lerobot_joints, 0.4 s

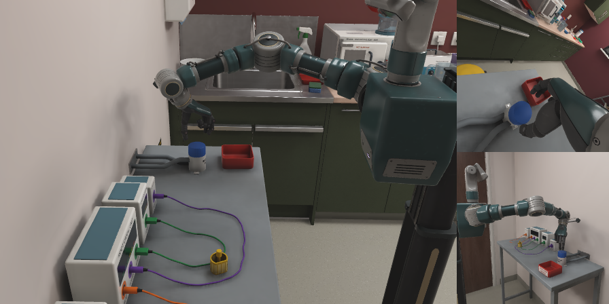R joints 102 29 -120 61 100 -110 161, 588 -278 134, 0 1 -100, -70 -71 0, 72, tips 15 4 124, 24 90 126, 6 91 125, -10 40 66, -21 39 60. Torso joints 712. Base. Camera 353 921 685, 9 -89 -45, -99 -11 2
{"j1.pos": 102.3, "j2.pos": 29.0, "j3.pos": -119.9, "j4.pos": 61.4, "j5.pos": 99.9, "j6.pos": -109.8, "j7.pos": 160.9, "grip.pos": 75, "thumb_x.pos": 15.1, "thumb_y.pos": 3.5, "thumb_z.pos": 124.3, "index_x.pos": 23.7, "index_y.pos": 89.6, "index_z.pos": 125.5, "middle_x.pos": 6.0, "middle_y.pos": 90.6, "middle_z.pos": 125.3, "ring_x.pos": -10.0, "ring_y.pos": 40.2, "ring_z.pos": 66.3, "little_x.pos": -21.0, "little_y.pos": 38.9, "little_z.pos": 59.6, "t1.pos": 711.8, "forward.pos": 0.0, "left.pos": 0.0, "turn_left.pos": 0.0}

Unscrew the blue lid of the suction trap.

{"j1.pos": 96.0, "j2.pos": 26.5, "j3.pos": -118.8, "j4.pos": 52.8, "j5.pos": 103.2, "j6.pos": -109.0, "j7.pos": 167.5, "grip.pos": 74, "thumb_x.pos": 15.1, "thumb_y.pos": 3.8, "thumb_z.pos": 124.3, "index_x.pos": 23.7, "index_y.pos": 88.6, "index_z.pos": 125.5, "middle_x.pos": 6.0, "middle_y.pos": 89.6, "middle_z.pos": 125.3, "ring_x.pos": -10.2, "ring_y.pos": 40.4, "ring_z.pos": 65.7, "little_x.pos": -21.6, "little_y.pos": 38.6, "little_z.pos": 60.4, "t1.pos": 712.5, "forward.pos": 0.0, "left.pos": -0.1, "turn_left.pos": 0.0}
